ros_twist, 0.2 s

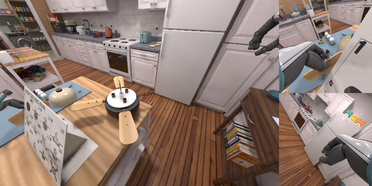R 507 -392 465, 34 -1 -94, 94 -5 34, 14, tips 15 32 125, 21 61 125, 4 62 125. L 554 672 118, 35 -28 -90, -54 -84 5, 0, tips 17 -40 123, 22 -55 124, 4 -54 121. Base. Head 0 39. Camera 174 0 544, 78 0 -63, 0 -100 0

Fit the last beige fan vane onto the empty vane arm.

right_twist: {linear: {x: 0.000, y: 0.000, z: 0.000}, angular: {x: 0.00, y: 0.00, z: 0.00}}
right_gripper: {position: 0.014}
right_thumb: {thumb_x: 0.000, thumb_y: 0.000, thumb_z: 0.000}
right_index: {index_x: 0.000, index_y: 0.000, index_z: 0.000}
right_middle: {middle_x: 0.000, middle_y: 0.000, middle_z: 0.000}
left_twist: {linear: {x: -0.001, y: 0.002, z: 0.265}, angular: {x: 0.26, y: 0.12, z: -0.22}}
left_gripper: {position: 0.000}
left_thumb: {thumb_x: 0.000, thumb_y: 0.000, thumb_z: 0.000}
left_index: {index_x: 0.000, index_y: 0.000, index_z: 0.000}
left_middle: {middle_x: 0.000, middle_y: 0.000, middle_z: 0.000}
cmd_vel: {linear: {x: 0.000, y: 0.000}, angular: {z: 0.00}}
head: {pan: 0.00, tilt: 0.00}
